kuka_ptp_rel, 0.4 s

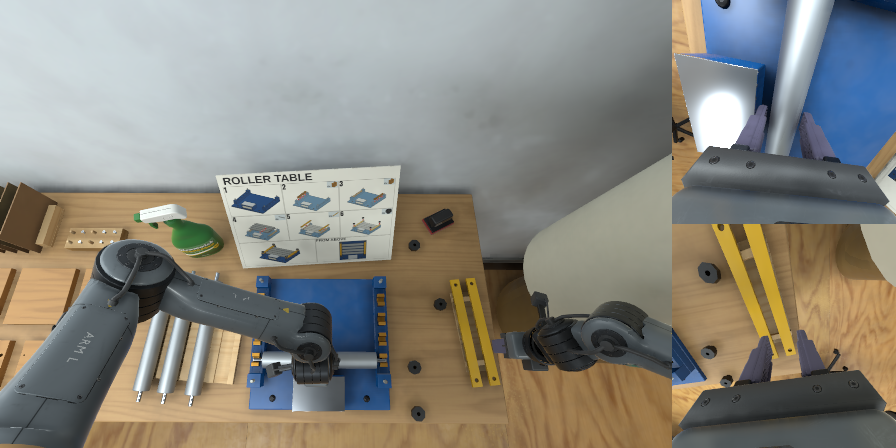R joints 49 80 -102 119 -44 -28 -63, 229 -390 118, 0 0 -100, 0 -100 0, 36. L joints 56 12 -120 103 -60 -40 88, 199 40 53, 0 -1 -100, 100 0 0, 47. Torso joints 658. Base. Head 0 69. Camera 216 0 915, 36 0 -93, 0 -100 0

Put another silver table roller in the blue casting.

R: PTP_REL {A1 -0.01, A2 -0.06, A3 0.00, A4 0.01, A5 0.00, A6 -0.03, A7 0.05}
L: PTP_REL {A1 1.07, A2 0.85, A3 1.12, A4 3.08, A5 -2.90, A6 -0.14, A7 2.64}
L: GRIP(51.9)
